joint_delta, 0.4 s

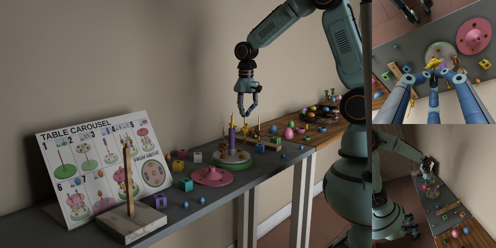R joints 7 7 114 1 51 -32, 397 -50 1023, 0 -1 -100, 91 42 0, 1, tips 0 -7 146, 8 5 146, -7 4 146. Torso joints 265. Base. Camera -99 1247 1354, 50 -83 -26, -86 -51 -2

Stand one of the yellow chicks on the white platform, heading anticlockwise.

R471495501500506578499t500509495i487493492m513493492
